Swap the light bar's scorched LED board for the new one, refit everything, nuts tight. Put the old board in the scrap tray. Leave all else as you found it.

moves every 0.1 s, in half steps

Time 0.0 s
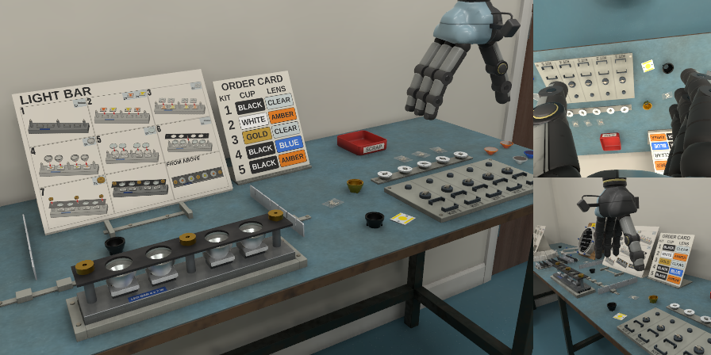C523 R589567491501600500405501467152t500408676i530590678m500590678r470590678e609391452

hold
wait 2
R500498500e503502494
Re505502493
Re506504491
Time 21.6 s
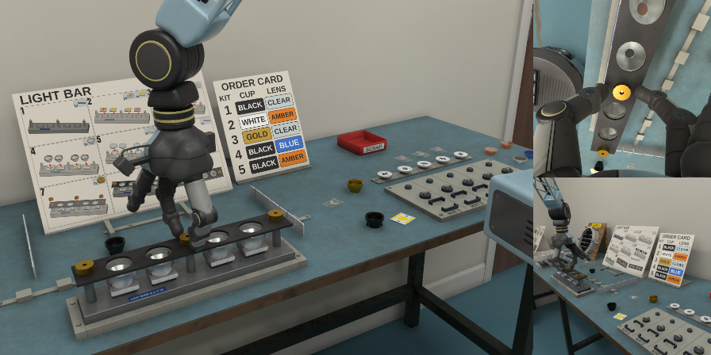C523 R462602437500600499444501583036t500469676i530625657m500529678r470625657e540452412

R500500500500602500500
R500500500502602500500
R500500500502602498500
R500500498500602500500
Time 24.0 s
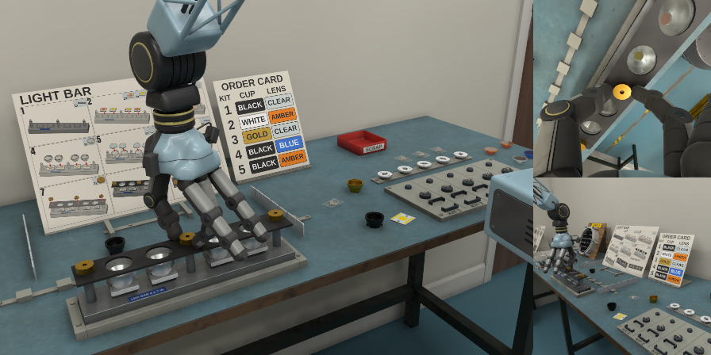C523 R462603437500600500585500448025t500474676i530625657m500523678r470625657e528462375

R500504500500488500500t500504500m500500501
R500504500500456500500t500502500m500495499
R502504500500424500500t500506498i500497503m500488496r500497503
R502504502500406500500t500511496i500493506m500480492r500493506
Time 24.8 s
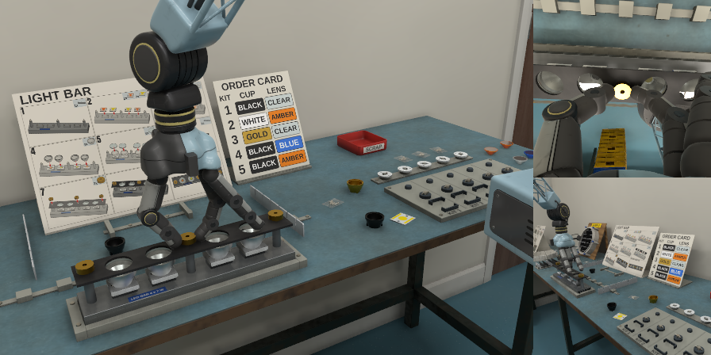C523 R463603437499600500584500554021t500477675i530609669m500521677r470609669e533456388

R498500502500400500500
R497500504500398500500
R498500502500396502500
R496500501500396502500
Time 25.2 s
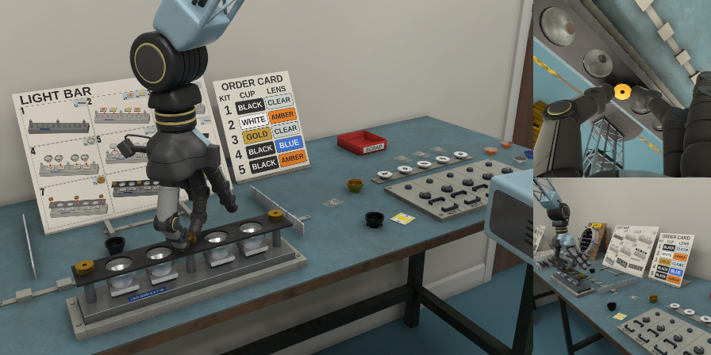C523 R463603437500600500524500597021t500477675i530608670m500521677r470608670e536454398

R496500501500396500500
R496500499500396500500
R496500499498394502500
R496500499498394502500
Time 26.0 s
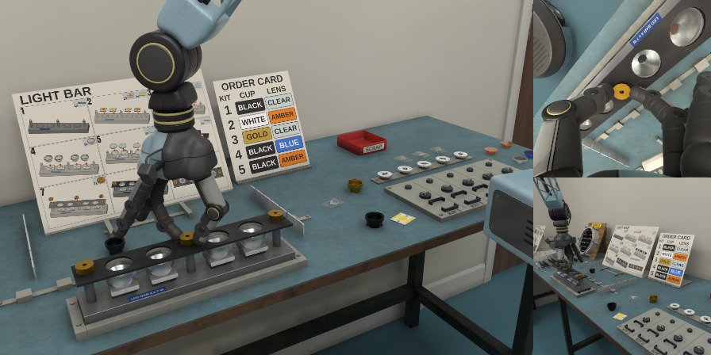C523 R462603438501600500404501526021t500476675i530609670m500520677r470609670e542453419

R499498496498396502500
R499498496498396500500
R499498496500394500500
R501498496500394502500
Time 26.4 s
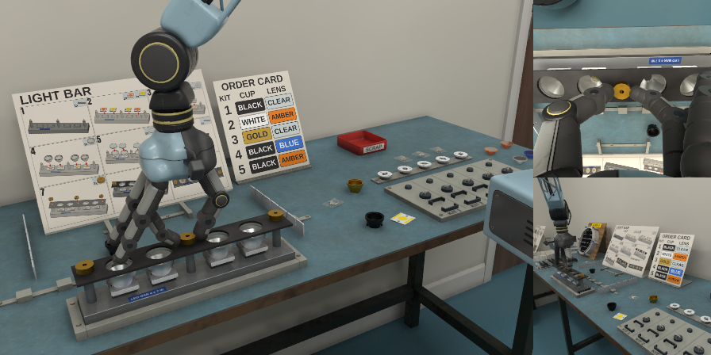C523 R462603438501600500413501451021t500476675i530609670m500520677r470609670e545454429

R501498496500396502500
R502498498500398500500
R502498498500400500500
R502498498500400500500e511514542
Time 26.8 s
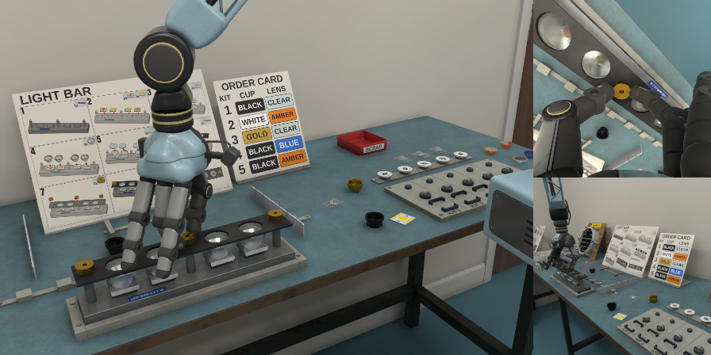C523 R462603438500600501469501405021t500476675i530609670m500520677r470609670e548457439

R502498500500400500500
R502498500500400500500
R502498500500400500500
R502498502500402502500
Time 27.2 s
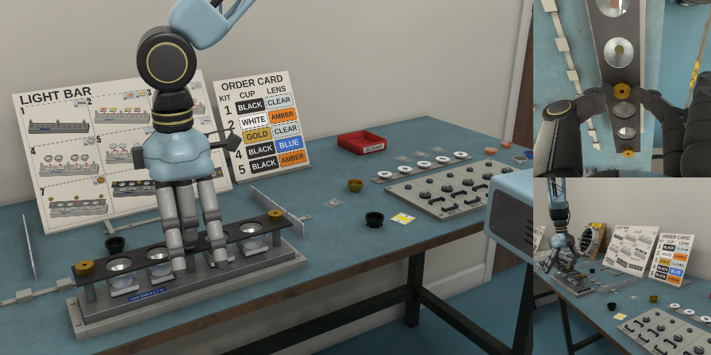C523 R462603437500600501542501409021t500477675i530609670m500520677r470609670e550461449

R502498502500404502500
R501496504500406500500
R501496504500406500500
R499498504500406502500
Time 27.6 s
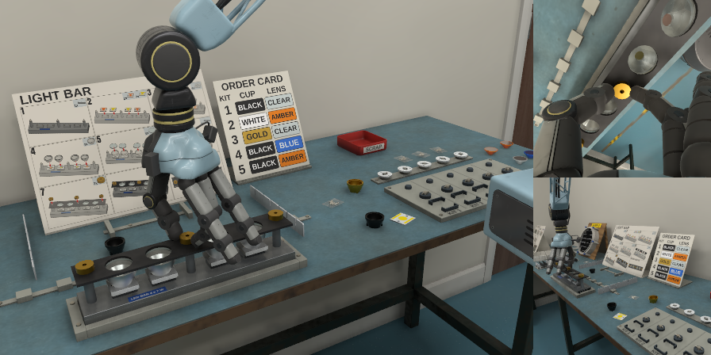C523 R462603437500600500591500459021t500477675i530609670m500521678r470609670e553466458

R499496504500408502500
R499498504500412502500
R499498504500440502500
R499498504500476500500
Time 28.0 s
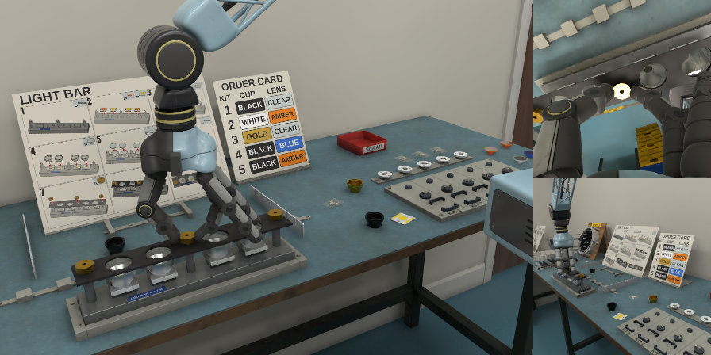C523 R463603438500600500600500510021t500477675i530609670m500521678r470609670e556472466

hold
R498498502
Rt500510497i500499500m500483494r500499500
R497496504t500504499m500493498
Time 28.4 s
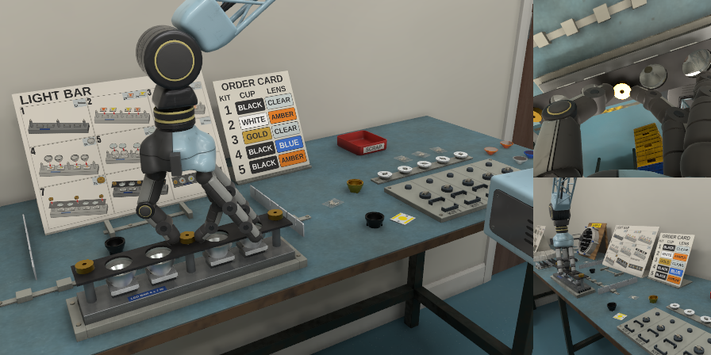C523 R462603437500600500599500510021t500477675i530607671m500521678r470607671e556472466

Rt500499500i500501500m500499500r500501500
R499496504i500500501m500500499r500500501
Rt500499500i500498502m500500499r500498502
R500498500500504502500t500499500i500500501m500500499r500500501
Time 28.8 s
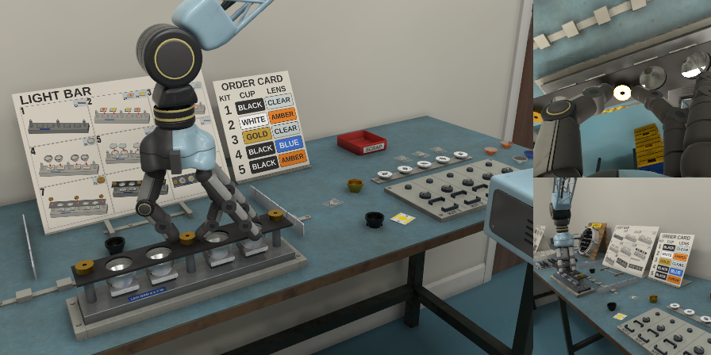C523 R462603438500600500600500510024t500476675i530607671m500523678r470607671e556472466

R500498500500508500500t500497500m500502500
R500498500500536500500t500495500i500505496m500505500r500505496
R500500498500568500500t500495500i500507495m500505500r500507495
R500500498500586500500i500514489r500514489
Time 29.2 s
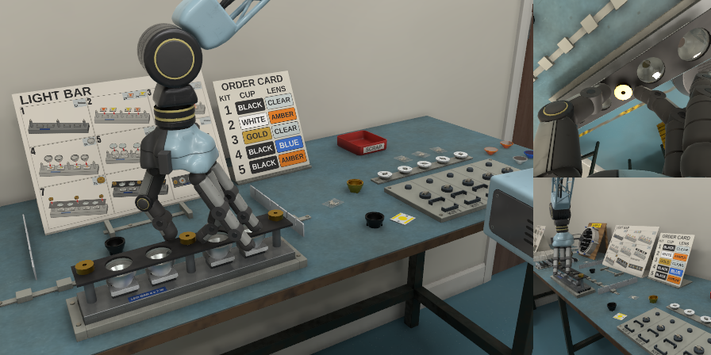C523 R462603438499600500597501475033t500471675i530607671m500528678r470608671e555469463

R500500498500592498500i500513490r500513490
R500500500500594498500
R500500500500594498500t500499500i500507495r500506495
R500498500500594500500i500506495r500506495
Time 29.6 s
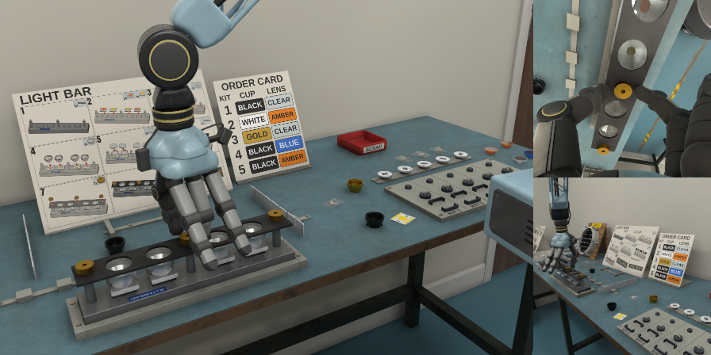C523 R462603438500600500557500418036t500470675i530616665m500529678r470614666e552463453

R502498500500596500500
R502498500500596500500i500507494
R500500500500598498500i500506494
R500500500500598498500i500505496r500505496
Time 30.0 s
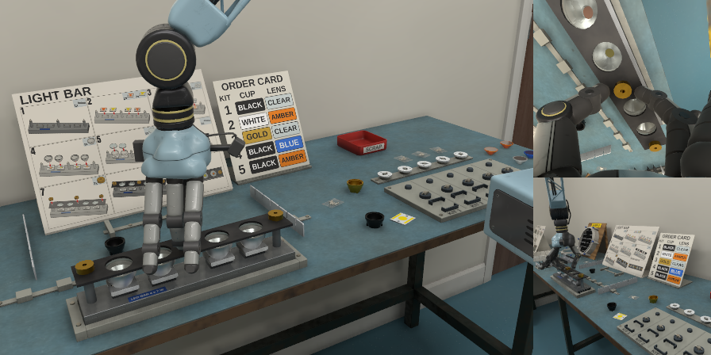C523 R462603438500600500488501401036t500470675i530623659m500529678r470615665e550458444

R500500498500598500500
R502498498500598500500r500505496
R500500500500598500500r500505496
R500500500498600500500r500505496
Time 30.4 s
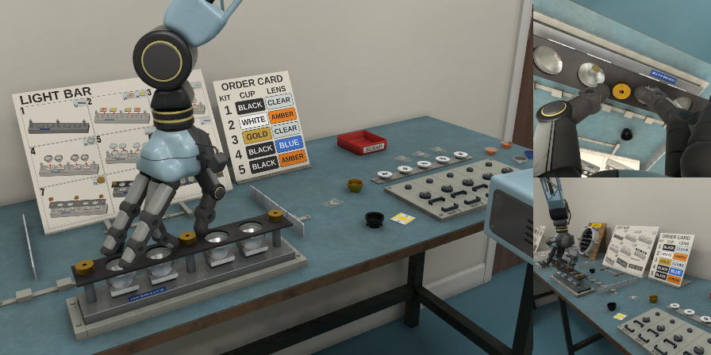C523 R462603438500600500424500435036t500469675i530625657m500529678r470620661e547455434

R500500500498600500500r500505495
R502500500500602498500
R502500498500602498500
R500500498500602500500
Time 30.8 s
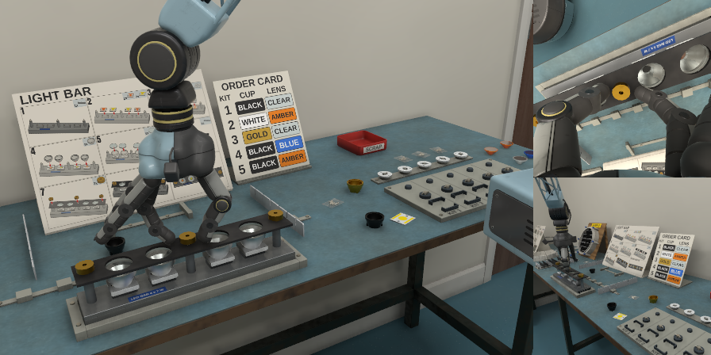C523 R462603438500600499400501507036t500469675i530625657m500529678r470624657e544453424

R502498500500602500500
R500500500500602500500
R500500500500602498500
R500500500500602498500
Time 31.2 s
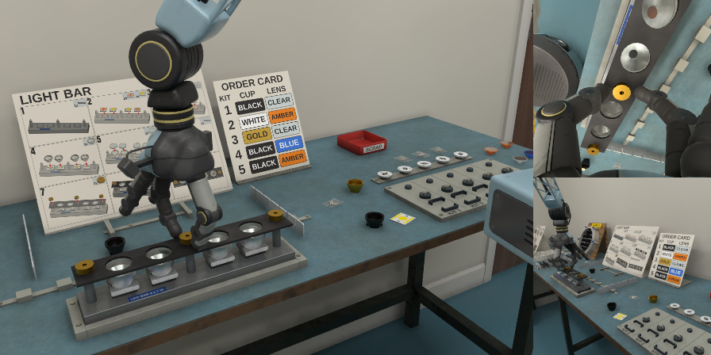C523 R462603438500600499426501568036t500469675i530625657m500529678r470625657e541452415

R500500500500602500500
R500500498500602500500
R502500498500602500500
R502500500500602500500
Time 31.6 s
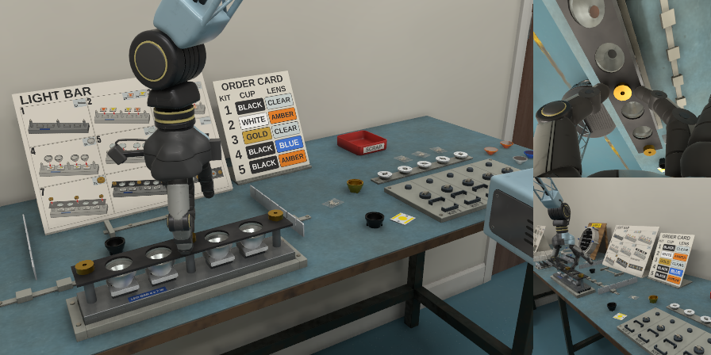C523 R462603437499600499504501600036t500469675i530625657m500529678r470625657e538452405

R500500500500602498500
R500500500500602498500
R500500498502600498500
R502500500502598500500
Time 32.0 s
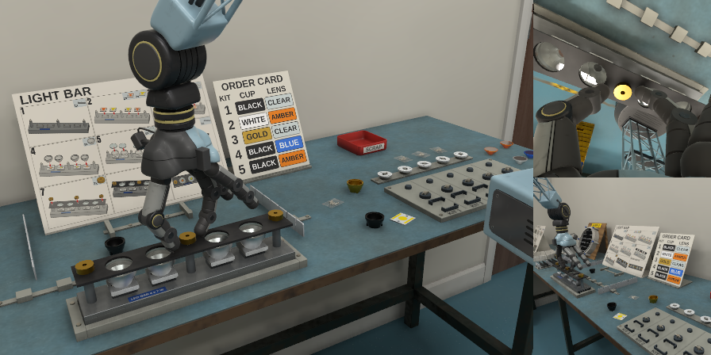C523 R462602437500600500572500569036t500469675i530625657m500529678r470625657e535454394

R500500500500596500500
R500500500500596500500
R500500500500598498500
R502500498500598498500
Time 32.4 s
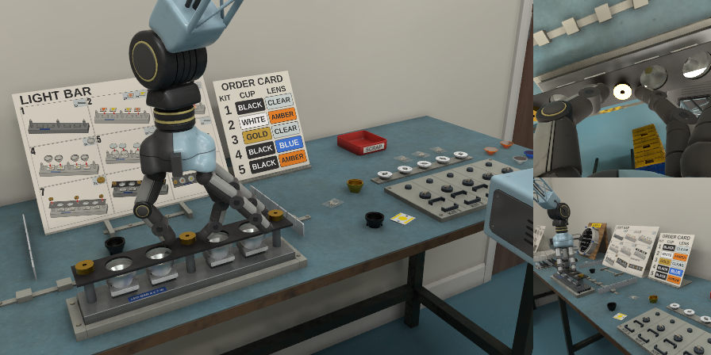C523 R462602437500600500599500512036t500469675i530625657m500529678r470625657e532457384

R500500500502596500500
R502502500500594500500e484526447
R502502500500568500500
R500500500500530500500
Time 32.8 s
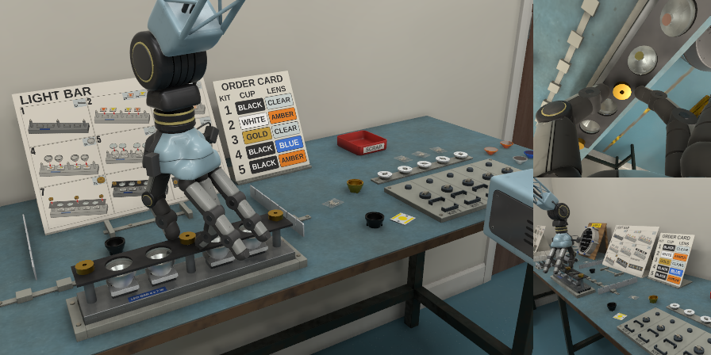C523 R462603437499600500585501447036t500469675i530625657m500529678r470625657e529462375

hold
hold
hold
R500502500t500503500m500497500
Rt500504500m500496500
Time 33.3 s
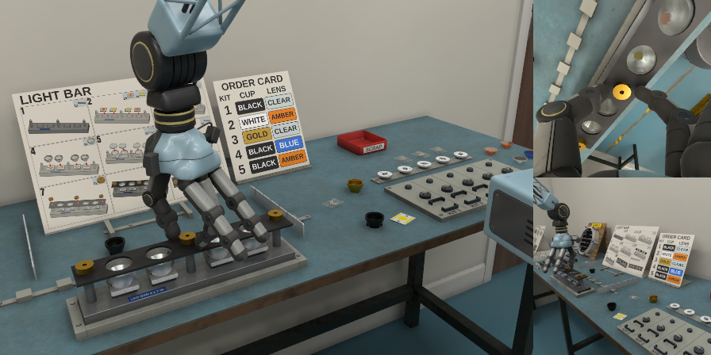C523 R462603437499600500585501447035t500470675i530625657m500528678r470625657e528462374

R500502500m500496500
Rt500504500m500496500
Rt500504500m500496500
R500502500500498500500m500496500
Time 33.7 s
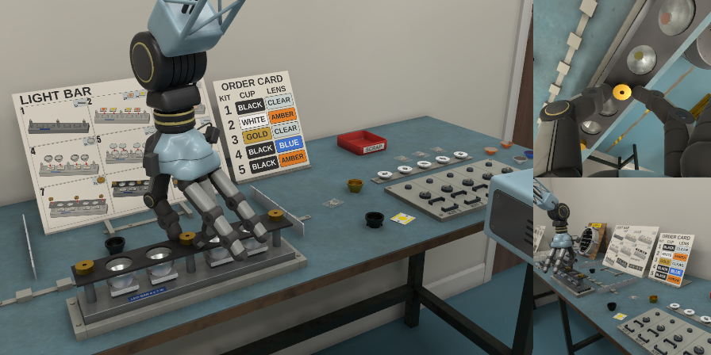C523 R462603437499600500585501447026t500474675i530625657m500524678r470625657e528462374

R500502500500496500500t500504500m500496500
R502502500500488500500t500501500r500499501
R502502500500458500500t500506498i500497503m500490497r500496504
R502502500500424500500t500510496i500493506m500483493r500493506
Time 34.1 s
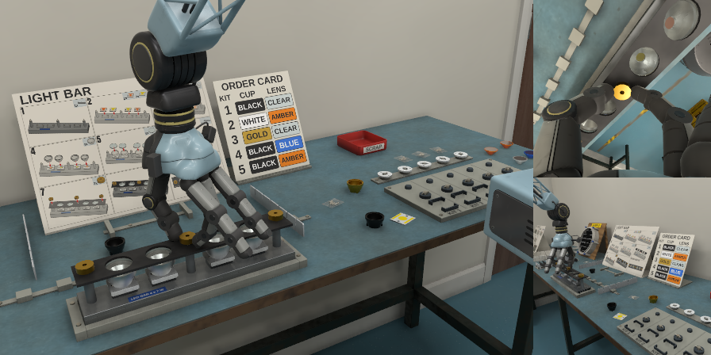C523 R462603437499600500589501454023t500476676i530625657m500522678r470624657e529461376

R500502502500406500500t500512496i500492507m500482493r500493506
R500500502500402500500t500512496i500492506m500482493r500492506
R500500500500402500500i500492506r500492506
R500500500500402500500i500492506r500492506
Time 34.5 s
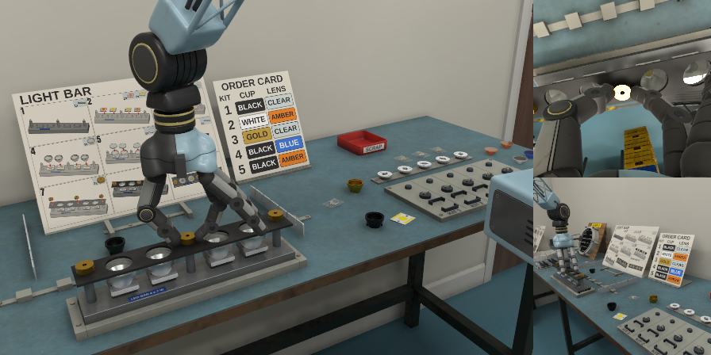C523 R462603437500600500595500530019t500478675i530614665m500521677r470615665e532457386

R500500500500402500500i500492505m500481493r500492505
R498500502500402500500i500492505r500492505
R498500502500402502500i500496503r500492505
R498500500500400502500i500494503r500492505
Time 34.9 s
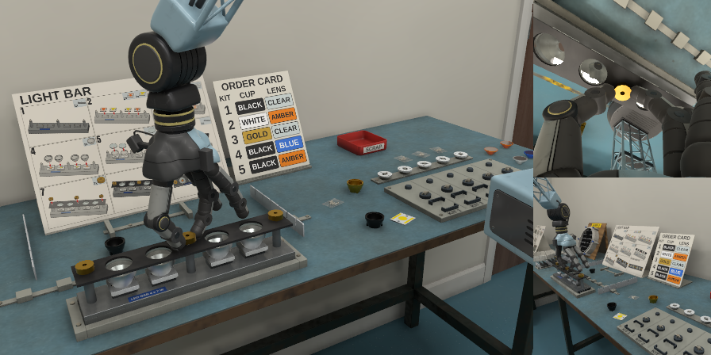C523 R462603437500600500550500586019t500478675i530606671m500521677r470605671e535454396

R498498500500398500500i500496502r500492504
R498498500500396500500i500501499r500495502
R498498502498396500500
R498498500498398502500r500496501
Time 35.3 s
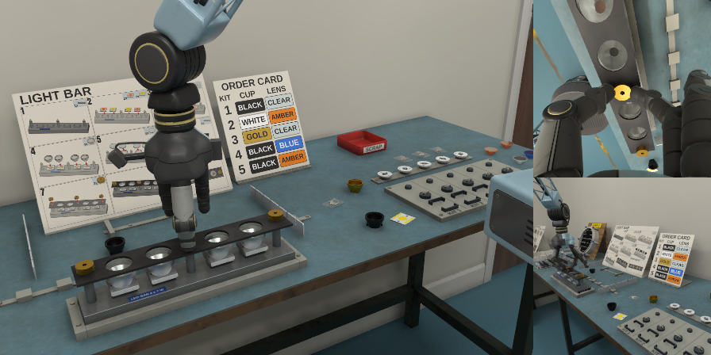C523 R463603438500600500475500597019t500478675i530601675m500520677r470598675e538453407

R498498500498398502500
R498498500500398500500
R498498500500396500500
R498498498500396500500
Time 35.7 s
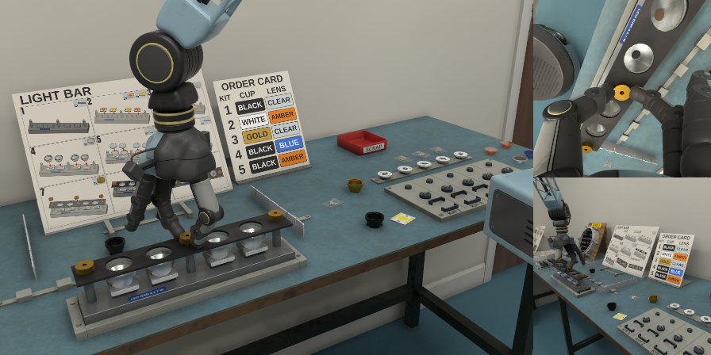C523 R463603438501600500415500552019t500477675i530603674m500520677r470594676e541452417

R498498498500398502500
R498498498498398502500
R498498498498398500500
R498498500500396500500
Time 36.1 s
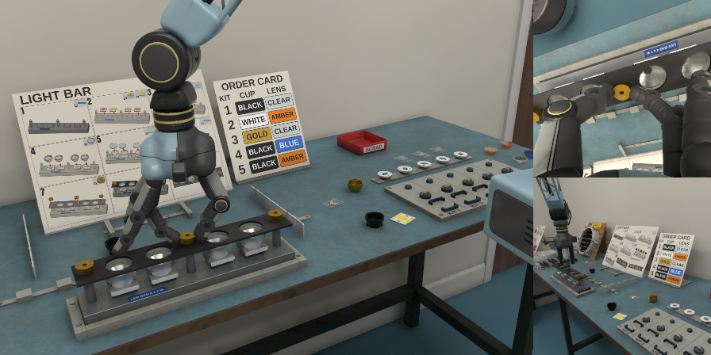C523 R462603438501600500402500478019t500477675i530603674m500520677r470594676e544454428

R500498498500396500500e512508540
R500498498500398500500
R500498500500400500500
R500498500500402502500
